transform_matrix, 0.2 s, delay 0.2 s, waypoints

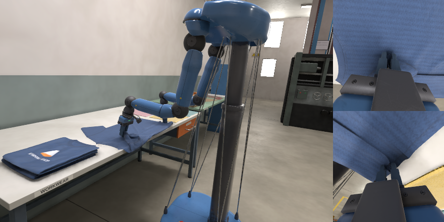R 458 -241 823, -14 0 -99, 76 -64 -11, 16. L 503 253 833, 26 0 -97, -6 -100 -1, 13. Base. Camera -322 1260 1266, 45 -87 -20, -88 -47 7
right matrix: 0.638 0.756 -0.143 0.458 0.764 -0.645 0.001 -0.241 -0.091 -0.110 -0.990 0.823; gripper: 0.016
left matrix: 0.964 -0.059 0.258 0.503 -0.060 -0.998 -0.003 0.253 0.257 -0.012 -0.966 0.833; gripper: 0.013
base: 0.000 0.000 0.000

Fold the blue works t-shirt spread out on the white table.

right matrix: 0.640 0.755 -0.143 0.458 0.763 -0.647 0.001 -0.241 -0.092 -0.110 -0.990 0.823; gripper: 0.018
left matrix: 0.966 -0.058 0.252 0.503 -0.062 -0.998 0.005 0.253 0.251 -0.020 -0.968 0.833; gripper: 0.022
